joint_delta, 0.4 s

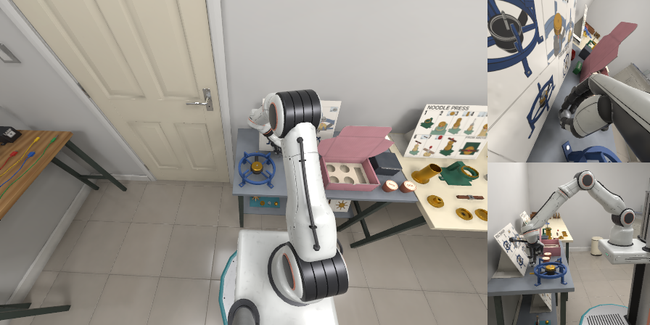R joints -12 47 89 -65 75 112, 659 -23 45, 0 -5 -100, -5 -100 5, 17, tips 22 49 176, 34 87 178, 8 88 177, -14 60 80, -31 59 72. Torso joints 573. Base. Camera 16 160 829, 58 3 -81, 5 -100 0

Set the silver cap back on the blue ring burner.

R474329660458394418485t502519494i498490497m500491496r500500500l501500500 B500500500
